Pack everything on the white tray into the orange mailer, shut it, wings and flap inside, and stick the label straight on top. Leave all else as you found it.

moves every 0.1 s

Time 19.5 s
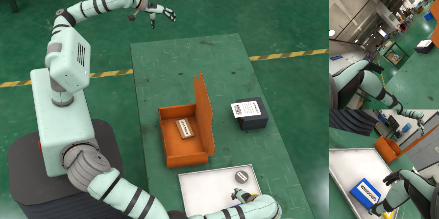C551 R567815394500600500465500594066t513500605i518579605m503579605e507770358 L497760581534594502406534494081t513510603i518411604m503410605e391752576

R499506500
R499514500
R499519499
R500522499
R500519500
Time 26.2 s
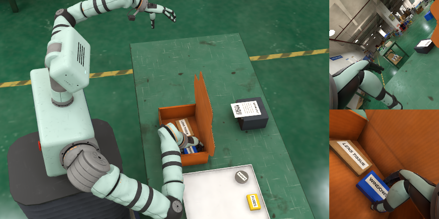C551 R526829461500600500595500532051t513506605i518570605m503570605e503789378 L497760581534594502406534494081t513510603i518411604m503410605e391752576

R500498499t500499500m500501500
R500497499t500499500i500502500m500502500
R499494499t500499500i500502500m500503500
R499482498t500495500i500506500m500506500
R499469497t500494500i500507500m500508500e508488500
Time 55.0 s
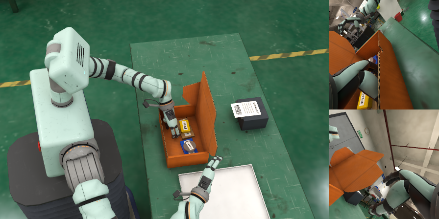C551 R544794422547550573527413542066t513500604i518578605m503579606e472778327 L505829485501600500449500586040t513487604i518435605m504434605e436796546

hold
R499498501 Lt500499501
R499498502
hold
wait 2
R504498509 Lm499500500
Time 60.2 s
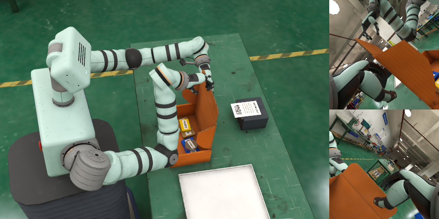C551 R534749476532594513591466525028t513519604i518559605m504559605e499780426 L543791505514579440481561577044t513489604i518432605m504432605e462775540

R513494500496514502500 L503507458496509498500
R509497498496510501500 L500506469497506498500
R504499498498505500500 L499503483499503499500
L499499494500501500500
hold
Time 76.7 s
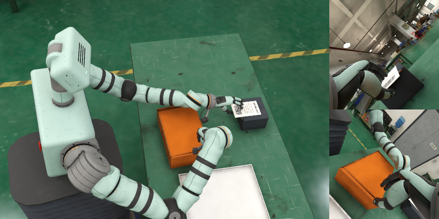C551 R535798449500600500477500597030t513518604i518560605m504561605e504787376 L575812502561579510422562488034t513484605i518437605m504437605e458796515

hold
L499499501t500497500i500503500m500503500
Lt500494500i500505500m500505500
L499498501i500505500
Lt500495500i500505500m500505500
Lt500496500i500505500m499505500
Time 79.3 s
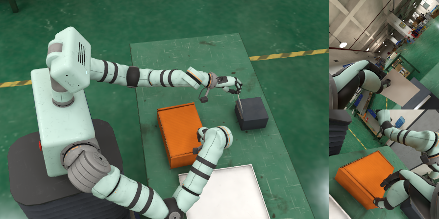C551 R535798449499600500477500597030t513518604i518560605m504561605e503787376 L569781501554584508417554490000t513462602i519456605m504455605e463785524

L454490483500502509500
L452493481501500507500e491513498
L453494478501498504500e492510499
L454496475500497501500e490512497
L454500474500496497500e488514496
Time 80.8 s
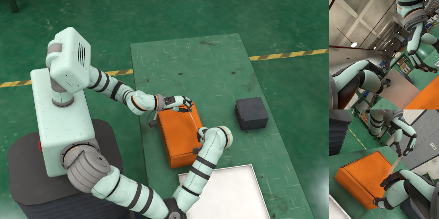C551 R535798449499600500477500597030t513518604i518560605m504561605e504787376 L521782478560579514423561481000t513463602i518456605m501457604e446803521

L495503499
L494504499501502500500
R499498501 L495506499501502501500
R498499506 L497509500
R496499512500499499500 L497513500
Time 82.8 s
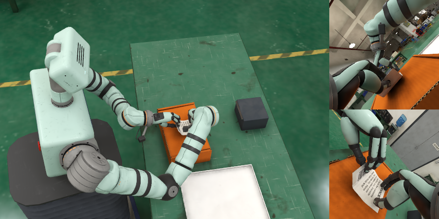C551 R528809480500600500476500597030t513518604i517560605m503561605e500792401 L511804475559579514422561484000t514464603i517457605m504458604e433809527

Rt501508499i500495499m500497500 L500499500
hold
hold
Rt500504500i500500501m500499500 L500498500
R500503499t500500501i500502501
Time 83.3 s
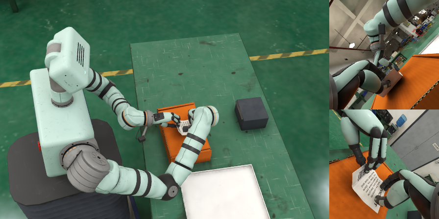C551 R528810480501600500476500597022t513523603i517556604m503559604e500792401 L511804475559579514422561484000t514464603i517457605m504457604e433809527

Rt500499501m500500501
Rt500498501i500503501m500501501
Rt499497500
Ri500503500
Rt499496500i500504500 Lt501489496i500510496m500504498
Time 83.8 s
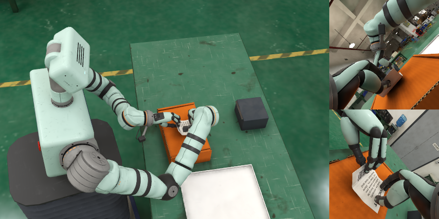C551 R528810480500600500476500597022t513523604i517556605m503559604e500792401 L511804475559579514422561484000t513464603i517457605m504457604e433809527

Lt499500500i500501500m500501500
Lt500501500i500499500m500499500
Lt500501500i499498500m500498500
Rm500502501 Lt500502500i500498500m500497500
Lt500502500i500497500m500497500
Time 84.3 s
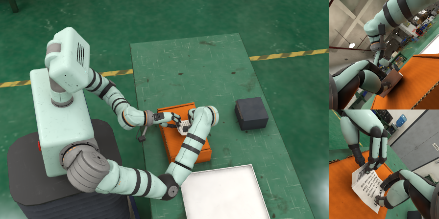C551 R528810480500600500476500597023t513522603i517558604m503558604e500792401 L511804475559579514422561484000t513467603i518455605m504455604e433809527

Lt500510500i500491500m500490500
Lt499519500i500485500m500485500
Lt499525499i500483500
Lt499523499m500488501
Rt499496501 Lt498518499i500493500
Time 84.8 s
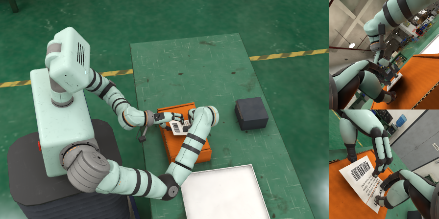C551 R528810480500600500476500597023t513522603i517558604m503559604e500792401 L511804475559579514422561484044t513493603i518436605m504438605e433809527

Lt499501500
Lt500493501
L499498500t500491501
L494496499t500494501
L485494497
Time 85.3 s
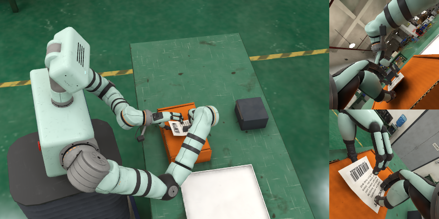C551 R528810480500600500476500597023t513522603i517558604m503558604e500792401 L509803475559579514422561484041t512488604i518434605m504435605e433809527

L482490506501502499500e491499511
L485487526501505499500e489489535
L499489538501509500500e491474555
L520495541502514500500e499454566
R494503497 L530496543501517500500e499440568
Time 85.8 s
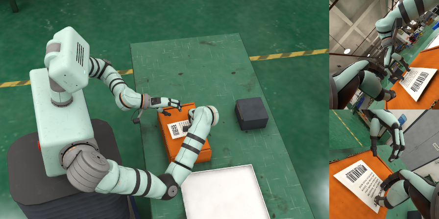C551 R528810480501600500476500597024t512522604i517559605m503559604e500792401 L510799491562578506422562500040t512487605i518434605m504435605e428798548

R484504495 L526493546500517501500m499499500e491434561
R477504493 L515488550500517502500
R473505492 L504484553499516503500
R472505492 L495483547498513504500
R473505492 L490485536498510503500
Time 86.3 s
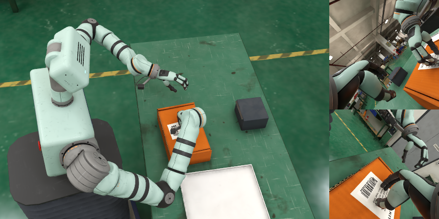C551 R517810477501600500476500597027t508520604i517559604m503560605e497796396 L515793515557581489421558520040t512487605i518434605m503434605e416763574

R475505492e489512492 L492489523498506502500
R475504492e488512493 L496495509
R480504493 L499498501500501501500
R490504496
L500499499500500500500
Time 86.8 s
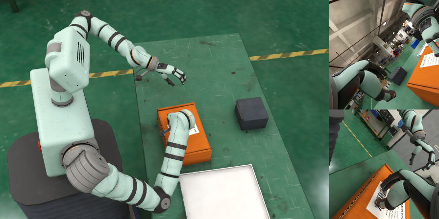C551 R507810475501600500476500597028t509519604i517560605m503559605e493800392 L512791521555582484421557524040t512487605i518434605m503434605e411754576

R498504498
hold
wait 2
L499499498
hold
L500499498
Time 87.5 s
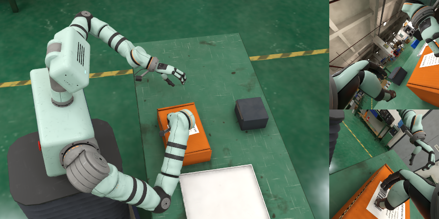C551 R507810475501600500476500597028t509519604i517559605m503559605e493800392 L512791521555582484421557523040t512487605i518434605m503434605e411755576

hold
hold
R498489497 Lt500503500i500497500m500497500
R499474495t504496501i501505501m500505501 Lt500508500i500491500m500492500
R501464487500500500500t502490501i500511501m500511501 L499498499t500514500i500486500m500487500
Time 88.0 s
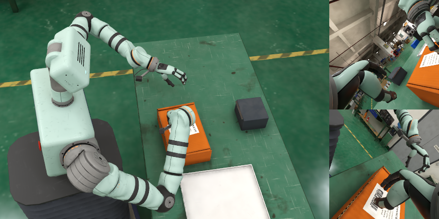C551 R507803473501600500476500597033t512517604i518562605m503562605e497797392 L512791521555582484421557523051t512492605i518429605m503429605e411755576

R503464476t501486500i500514500m500514500e518480484 Lm500488500
R505476463t500488500i500511500m500511500e509488472
R506489454e501494462
R507497451e494498459 Li500499500
R507500451e490499458
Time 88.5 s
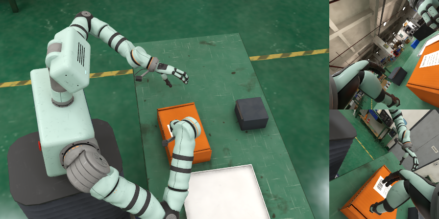C551 R510795454501600500476500597059t512503605i518575606m503575606e500791375 L512791521555582484421557523069t512502605i518420605m503419605e411755576

R507497451e490495459
R507493453e491491461
R505491461e492489469
R503491472e495490478
R502494484
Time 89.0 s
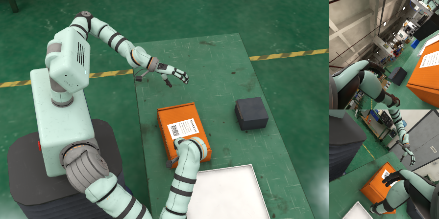C551 R513791432501600500476500597059t512503605i518575606m503575606e495788356 L512791520555582484421557524070t512502605i518419605m503419605e411755576

hold
hold
R499499500
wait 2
R499499499
R499499498 L498498500
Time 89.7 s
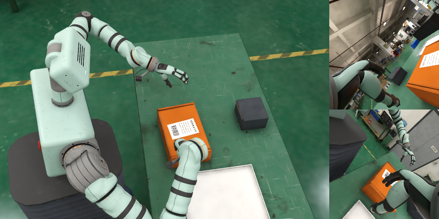C551 R513791431501600500476500597059t512503605i518575606m503575606e495787355 L512791520555582484421557523070t512502605i518419605m503419605e411755576

hold
hold
hold
hold
hold
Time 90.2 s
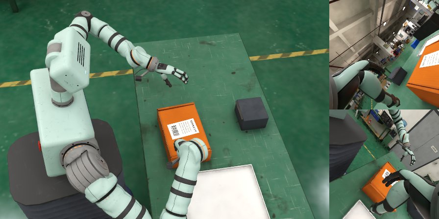C551 R513791431501600500476500597059t512503605i518575606m503575606e495787354 L512791521555582484421557523070t512502605i518419605m503419605e411755576

hold
hold
hold
hold
hold
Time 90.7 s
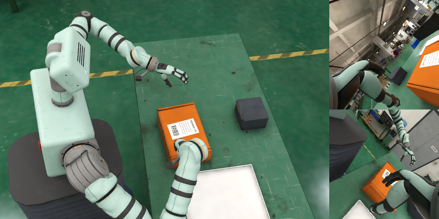C551 R513791431501600500476500597059t512503605i518575606m503575606e495787354 L512791521555582484421557523070t512502605i518419605m503419605e411755576

done
